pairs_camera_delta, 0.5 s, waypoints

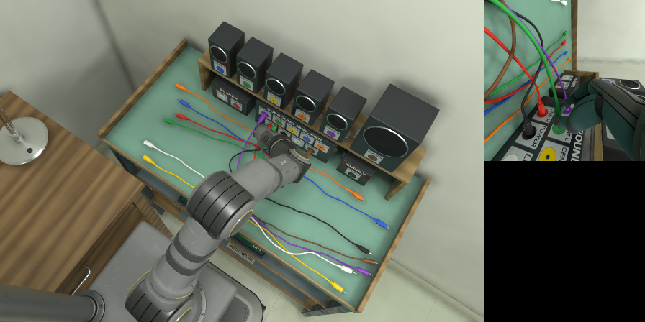R 80 -81 1093, 32 -26 91, -85 -51 15, 2, tips 12 28 104, 14 49 105, 6 37 54. Base. Camera 1062, 0 -38 -92

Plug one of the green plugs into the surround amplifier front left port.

position x=+7 y=-7 z=+2 grip=-2 thumb thumb_x=+1 thumb_y=+6 thumb_z=-2 index index_x=+1 index_y=-7 index_z=-2 middle middle_x=+0 middle_y=+0 middle_z=+0 | base forward=+0 left=+0 turn_left=+0.0
